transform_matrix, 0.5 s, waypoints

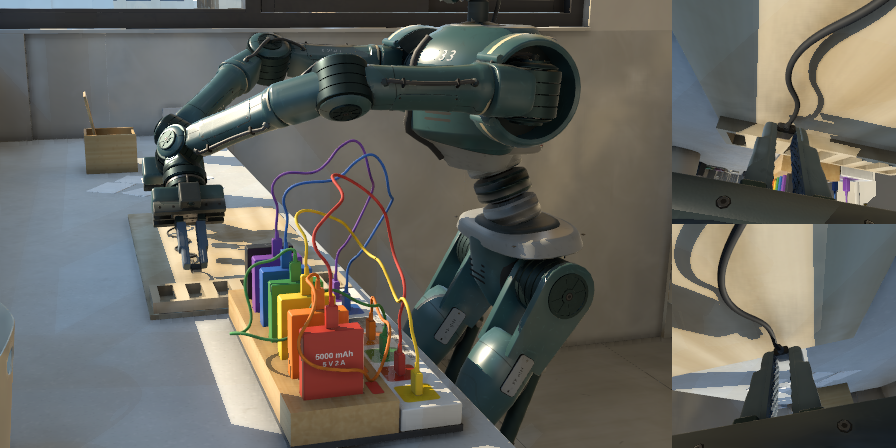R 563 -215 41, -3 -68 -73, 100 -5 0, 12. L 585 181 40, 3 69 -72, -100 5 0, 15. Base. Camera 794 1487 431, -31 -92 -25, -95 32 1
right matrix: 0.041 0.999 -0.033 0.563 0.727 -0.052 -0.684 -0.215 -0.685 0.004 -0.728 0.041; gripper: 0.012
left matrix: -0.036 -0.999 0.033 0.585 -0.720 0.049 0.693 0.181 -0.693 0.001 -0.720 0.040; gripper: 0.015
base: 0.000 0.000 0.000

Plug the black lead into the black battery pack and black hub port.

right matrix: 0.159 0.987 -0.001 0.547 0.962 -0.156 -0.223 -0.158 -0.221 0.035 -0.975 0.129; gripper: 0.000
left matrix: 0.351 -0.935 -0.050 0.487 -0.868 -0.345 0.357 0.159 -0.351 -0.082 -0.933 0.081; gripper: 0.000
